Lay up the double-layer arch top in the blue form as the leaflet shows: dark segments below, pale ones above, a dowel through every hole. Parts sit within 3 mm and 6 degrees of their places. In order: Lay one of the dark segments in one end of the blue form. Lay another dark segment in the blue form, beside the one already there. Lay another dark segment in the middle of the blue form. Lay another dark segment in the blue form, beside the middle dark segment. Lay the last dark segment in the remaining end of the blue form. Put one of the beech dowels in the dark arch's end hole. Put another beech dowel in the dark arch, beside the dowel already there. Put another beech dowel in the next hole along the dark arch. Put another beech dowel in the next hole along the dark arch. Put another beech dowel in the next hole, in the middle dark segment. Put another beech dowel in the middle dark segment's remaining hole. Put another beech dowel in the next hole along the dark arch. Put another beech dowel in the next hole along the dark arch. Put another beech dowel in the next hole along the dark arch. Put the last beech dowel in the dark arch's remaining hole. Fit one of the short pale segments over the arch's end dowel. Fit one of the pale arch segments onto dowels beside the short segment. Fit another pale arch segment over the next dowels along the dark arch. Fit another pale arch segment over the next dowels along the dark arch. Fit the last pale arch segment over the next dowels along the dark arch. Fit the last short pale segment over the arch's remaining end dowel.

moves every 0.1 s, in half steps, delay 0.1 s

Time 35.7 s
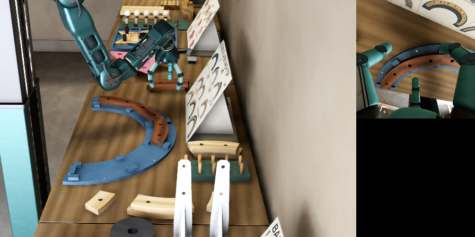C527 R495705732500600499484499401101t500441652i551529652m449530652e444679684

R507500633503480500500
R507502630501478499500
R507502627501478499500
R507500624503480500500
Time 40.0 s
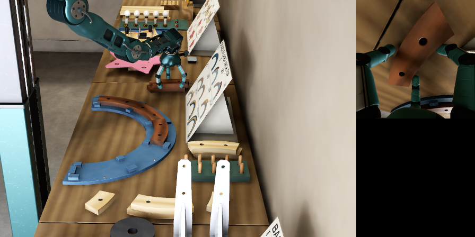C527 R498730784500600500515500401077t500454652i541524653m459524652e458668717

Rt500501500i499499500m501499500
Rt500503499i496498499m504498499
Rt500507498i492495498m508495498
Rt500509499i491495498m510494498
Rt500512499i489494498m511494498
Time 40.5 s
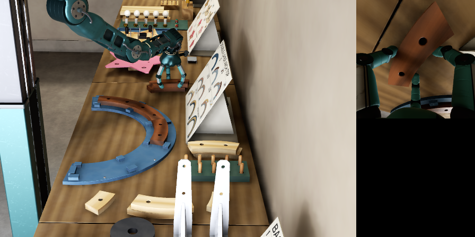C527 R498730784500600500515500401070t500454652i536521652m464521652e458668717

R500500500t500512498
hold
hold
R501478499499490499500
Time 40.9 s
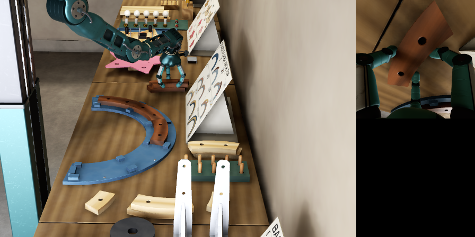C527 R498730784500600500515500401065t500453653i532519652m468519651e458668717

R501452496499478499500
R508424483500458500500
R513414463500438503500
R528418433500424500500
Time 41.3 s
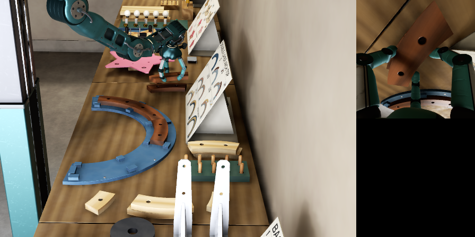C527 R499717781500600500542500409065t500453653i532519652m468519651e461665716

R534432408501420499500
R529458404510440490500
R523478412521464481500
R516492413527478474500
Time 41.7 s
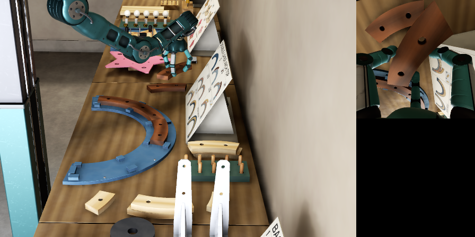C527 R505707763508599509576500435065t500453653i532519652m468519651e465670707

R513496410530482462500
R511500403531484452500
R508504398528480441500
R505504395516474430500
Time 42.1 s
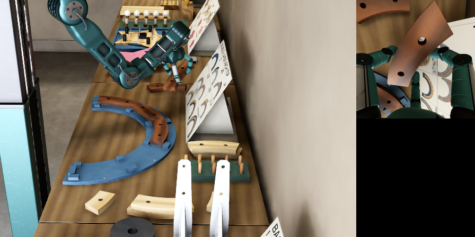C527 R509706744536587533582487444065t500453653i532519652m468519651e453688688

R501504400500466421500
R497504412483464418500
R495504427469464422500
R495504435458464425500
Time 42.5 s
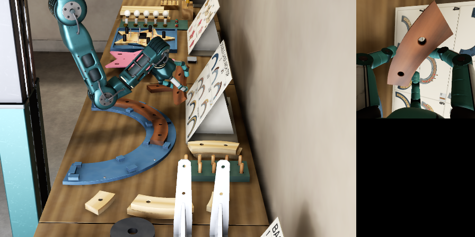C527 R509706724571557541569433473065t500453653i532519652m468519651e432698674

R497504445448462432500
R496504452440462441500
R496500455432462450500
R494500459426462459500
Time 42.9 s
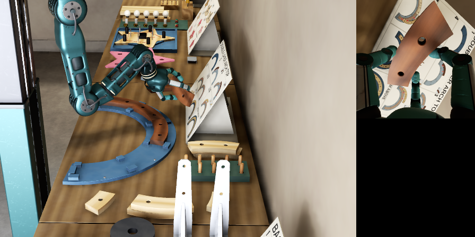C527 R508706714580544542537410524065t500453653i532519652m468519651e420700668

R494500459420464466500
R495500462416466476500
R495498462413468484500
R493496461413470493500
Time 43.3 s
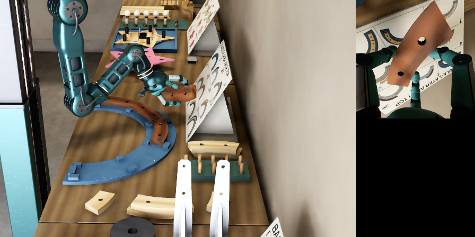C527 R506707705577554532511438577065t500453653i532519652m468519651e418700668

R492496456411474501500
R490498452410478511500
R485498442412480521500
R479498429415482532500
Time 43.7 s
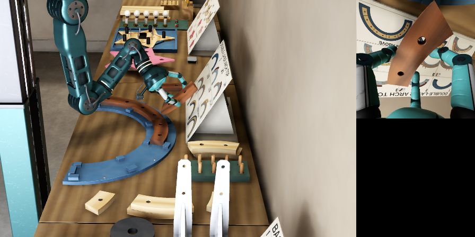C527 R503707693567574504499495600065t500453653i532519652m468519651e422700672

R472498413426484541500
R463498397444486549500
R454496385465484555500
R448496383486482556500
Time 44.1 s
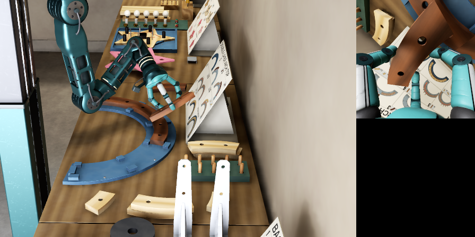C527 R496707674543589483485526595065t500453653i532519652m468519651e424699672

R444502384502476554500
R438508387513466553500
R437520392516456548500
R439536402513446536500
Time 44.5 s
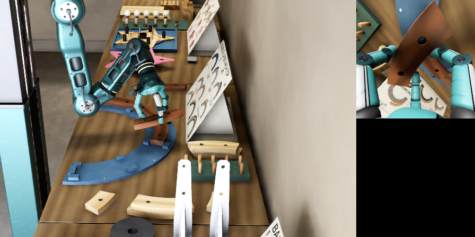C527 R482709651510599495456509589065t500453653i532519652m468519651e422700666

R445554421508442521500
R460566449503444508500
R475568474500454500500
R490558490499468499500
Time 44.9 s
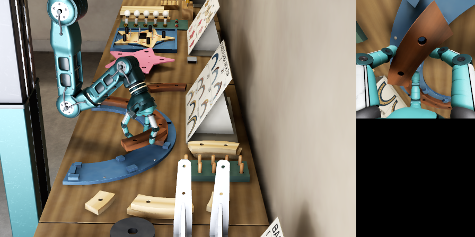C527 R473721639500600501425500566064t500453653i532519652m468519651e408700668

R499540499499480499500
R501520501
hold
R500500500
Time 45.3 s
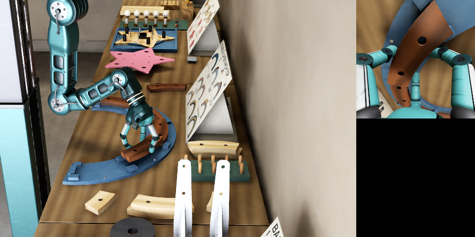C527 R473726639500600500420500559064t500453653i532519652m468519651e403699670

hold
R501502501
R503506500
R503510500
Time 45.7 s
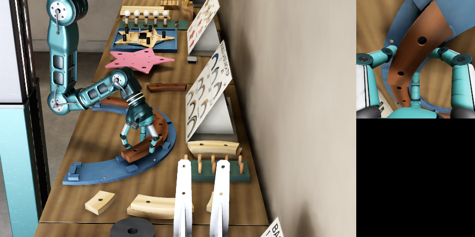C527 R473727639501600500420501559064t500453653i532519652m468519651e403699670

R503512500
R501512501
R501510501
R501510501
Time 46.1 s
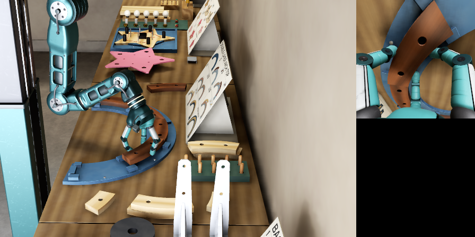C527 R473730639501600500420500560064t500453653i532519652m468519651e402699670

R501512501
R499512501
R500510500
R500506500
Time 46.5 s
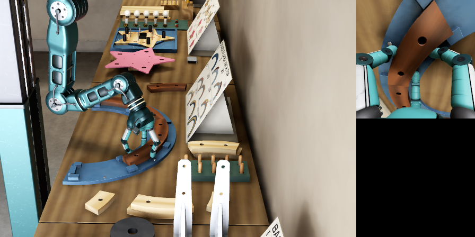C527 R473732639501600500420501560064t500453652i532519651m468519651e401699670

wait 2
R500504500
Rt500507499i500500499m500500499
Rt500499500i509505501m491505501
R500502500t500494500i514508501m486508501
R500498500t500493500i515509501m485508501
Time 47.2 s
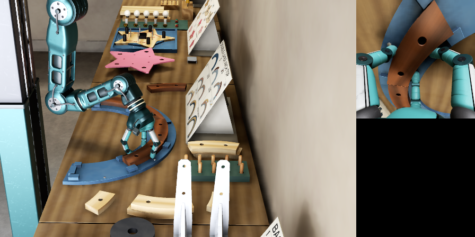C527 R473732639501600500420501560075t500451652i538522652m462522652e401699670

R500492500t500494500
R500480500t500498500i504502500m496502500
R500470500
R500466500m501500500
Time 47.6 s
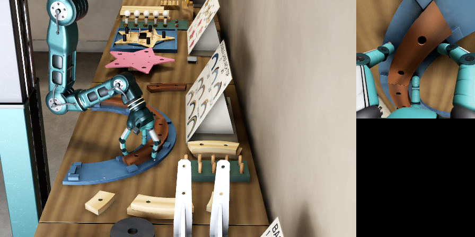C527 R473729639501600500420501560093t500446652i547527652m453527652e403699670

R500470500
R501480501
hold
R500500500
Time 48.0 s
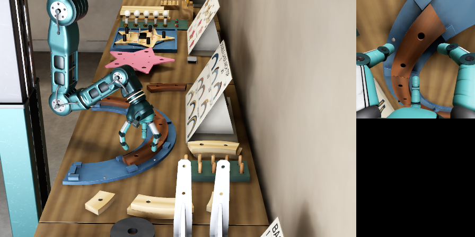C527 R473724639501600500420501560092t500446652i547527652m453527652e405700669

hold
R500498500t500499500i501500500m499501500
R502480510500494500500
R505464524499486501500
R507462554499478501500
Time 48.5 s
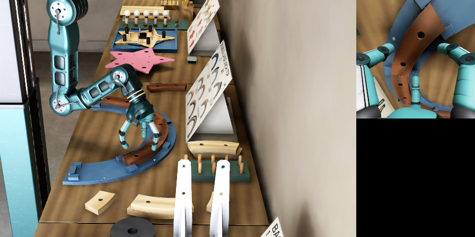C527 R474721641501600500417501556093t500445652i548527652m452527652e407700668

R510470580500474500500
R506482605500470500500
R501492619500466500500
R494500626501464501500
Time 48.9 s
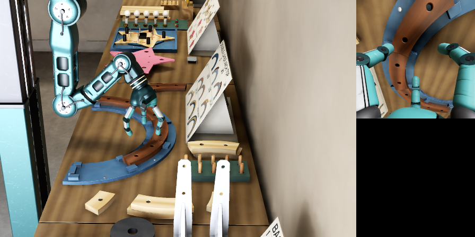C527 R475716658501600498408501540093t500445652i548528652m452528652e407700665

R487500625503464500500
R481500625503464500500
R479500625503464500500
R476502625503464503500
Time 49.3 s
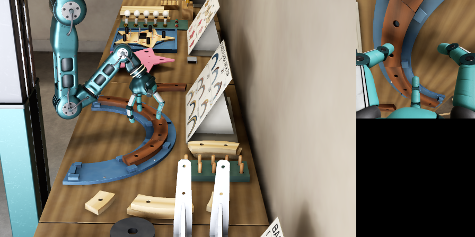C527 R472716687501600499401501512093t500445652i548528652m452528652e410700663

R474500624503462503500
R473500625501462501500
R472500624501462501500
R472500624501464501500
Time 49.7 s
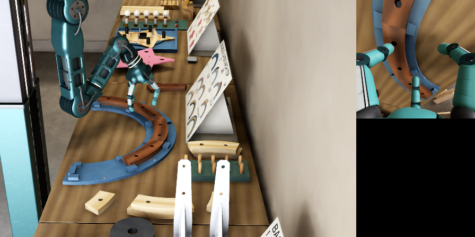C527 R467716712501600499401501486093t500445652i548528652m452528652e417700670

R472500624503462503500
R472500624503462503500
R472502624501462501500
R474502624503462500500
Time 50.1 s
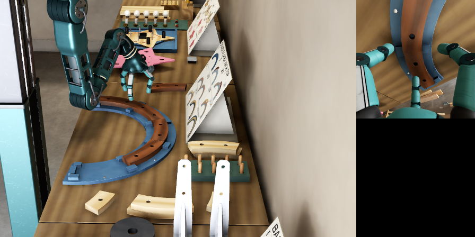C527 R461716734500600499407500463093t500445652i548528652m452528652e422698683

R477500624503462500500
R477498621503462500500
R480500615501464501500
R485502601501470501500
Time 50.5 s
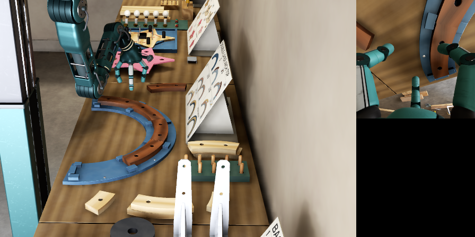C527 R456716759501600499420500440093t500445652i548528652m452528652e425693698

R489504585503474500500
R492512561503480500500
R496518540503484500500
R498514520
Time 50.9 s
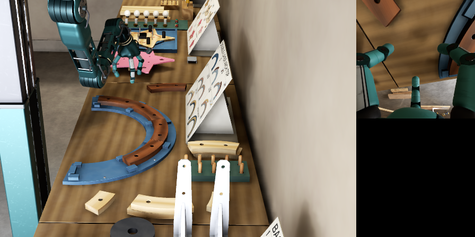C527 R454719776500600499433500426093t500445652i548528652m452528652e425689706

hold
hold
hold
B502500495
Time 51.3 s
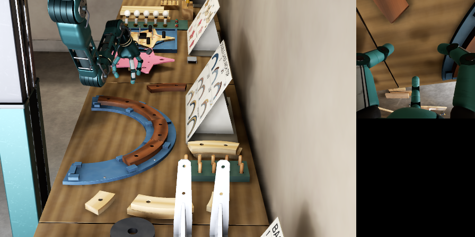C527 R454719777500600500434500425093t500445652i548528652m452528652e425689706

B506500481
R503502500 B511500462
R507502498 B515499449
B516499447
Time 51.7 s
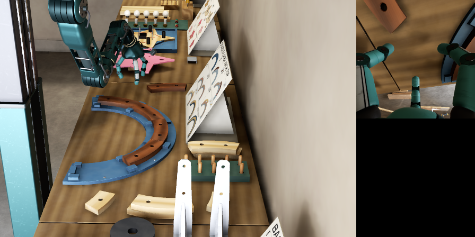C527 R467719771501600500427501432093t500445652i548528652m452528652e433689703

B513499456
B507500475
R493498502
hold
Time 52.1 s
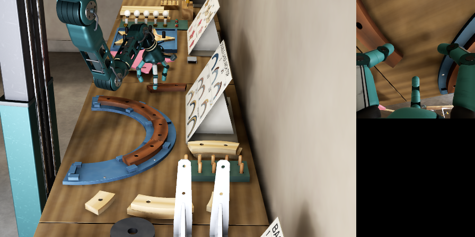C527 R481720764500600500421500438093t500445652i548528652m452528652e440689699

R494498503
hold
hold
hold
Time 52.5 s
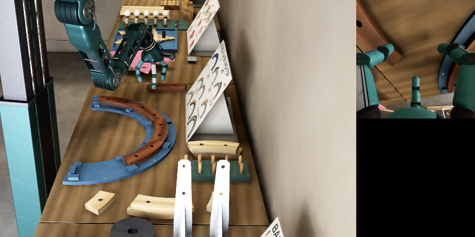C527 R480719764500600500422500438093t500445652i548528652m452528652e439689699

hold
R500500503
R509500517
R521500533
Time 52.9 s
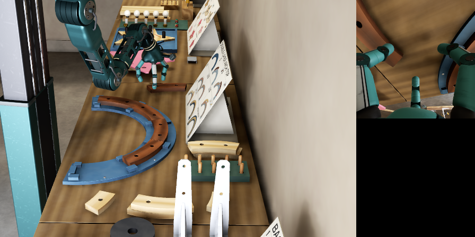C527 R480719766501600500422500438093t500445652i548528652m452528652e440689700

R530500553
R536500567
R542500578
R544504579
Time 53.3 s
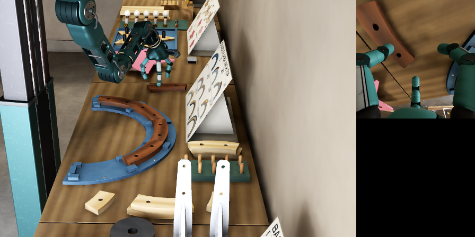C527 R486720776500600500422500438093t500445652i548528652m452528652e445680711

R540514568
R533524553
R521530530
R509530514
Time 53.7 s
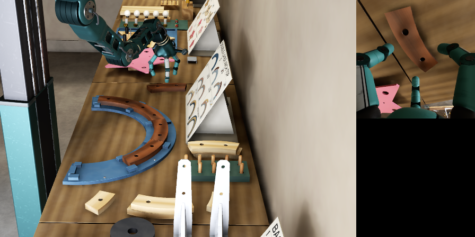C527 R494724790500600499422499438094t500445652i548528652m452528652e451670720

R500522503
hold
hold
hold
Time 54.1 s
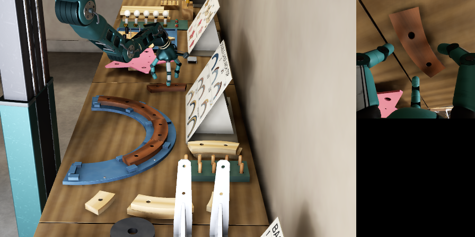C527 R494727790500600500422500438094t500445652i548528652m452528652e450670720

R501516499t500503500i497498500m503498500
R501530499t500508500i493496500m508496500
R501534499t500512500i489494500m511494500
R501528499500498500500t500512500i490494500m510494500
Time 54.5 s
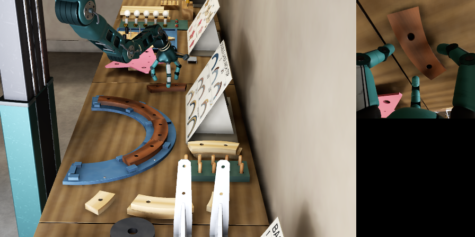C527 R494731790500600500422500438080t500452653i542524652m458524652e451670720

R501522499t500511500i490494500m509495500
R500514500t500503499i496498499m504497499
Rt500504498i492496498m507496498
R500504500t500505498i488493497m509495498
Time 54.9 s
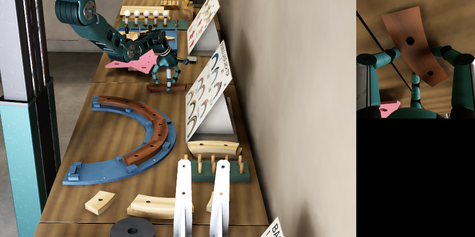C527 R494734790500600500422500437067t500460652i538522652m465520652e451669720

Rt500506499
R500502500
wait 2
R500498500t500504499i489494498m507497498
R500484500e500484500
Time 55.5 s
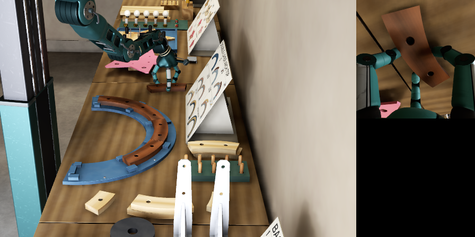C527 R494734790500600500422500437064t500461652i537522652m466519652e451669721

R500468500m507497498e500466500
R501460501i488493497m507497498e500458500
R499470499m507498499e500470500
Rm507498499
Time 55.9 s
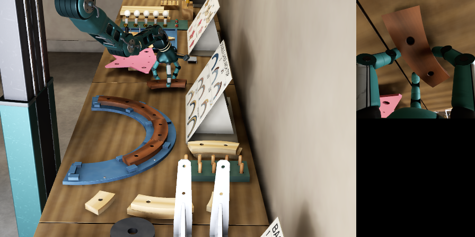C527 R494728790500600500422500437064t500461652i537522652m466519651e451663720

R500498500m507498499
Rm507498498
Rm507498498
Rm508498498
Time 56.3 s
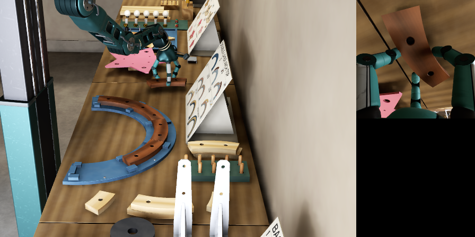C527 R494728790500600500422500437064t500461652i537522652m467519651e451662720

R500492494500502500500m507499499
R497476483500510500500m507499499
R493464463500518500500m508499499
R485468431500526500500m508499498
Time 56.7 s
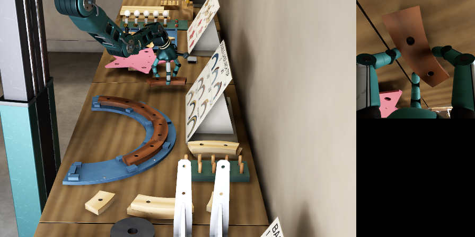C527 R494724787500600500418500442064t500461652i537522652m466519652e449666717

R480480402500534500500m508499498
R476492379499540501500m508499498
R475498372499544501500i489493497m507500499
R475502369499546501500i489493497m507500499
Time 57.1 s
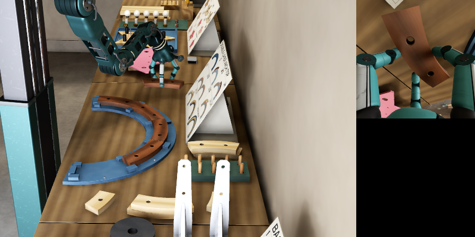C527 R489721764500600501406501466064t500461652i537522652m467519651e442681701

R475502369499548501500t500503499i489492497m507500499
R476502368499548501500i489492498m507500499
R476502368496550502500i489492498m507500499
R476502368496552502500i489492498m507500499
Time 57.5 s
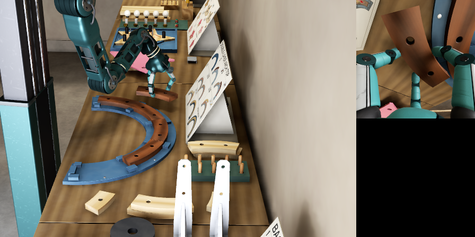C527 R484721737500600502400500500064t500461651i537522652m466519652e435689684

R476502368499554501500i488492497m507500499
R475502369499554501500i488492497m507500499
R475502369496556502500i488492497m507500499
R473502368496558502500i488492497m507500499
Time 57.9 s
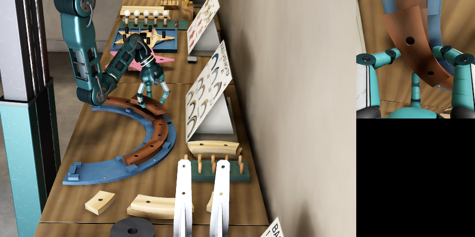C527 R478721707500600501409500542064t500461651i537521652m466519652e427693669

R473500368497558500500i488492497m507501499
R470500368499558499500i488492497m507501499
R469502369500558497500i488492497m507501499
R467502371500560497500i488492497m507501499
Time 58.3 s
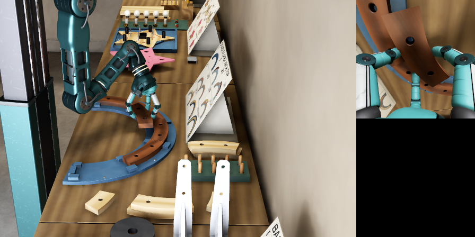C527 R473721684502600502430500572064t500461651i537521652m466520652e415693656

R466502370499562499500i488492497m507501499
R465502371497566500500i488492497m507501499
R463502372497568503500i488492497m508501499
R461500375497570506500i488492497m508501499
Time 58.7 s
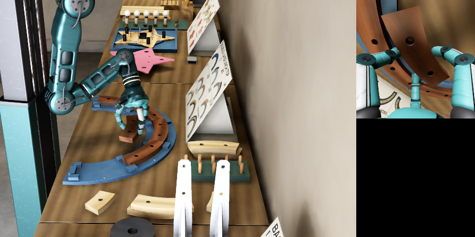C527 R465722658502600502469499595064t500461651i537521652m466519652e401691655

R458500378499570507500t500503500i489492497m508501499
R455502381499570504500i489492497m508502499
R451502383497568503500i489492497m508502499
R445502386496570502500i489492497m508502499
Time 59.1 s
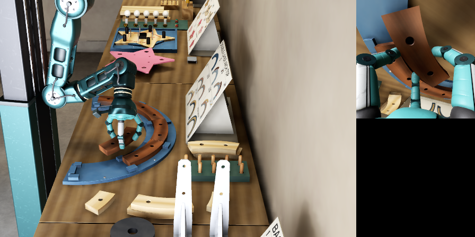C527 R456722633500600502518498598064t500461652i537521652m466519652e402691668

R443502389496570502500i489492497m508502499
R444504401497562503500i489492497m508502499
R452508419497552503500i489492497m508502499
R467518447497538503500i489492497m508502499
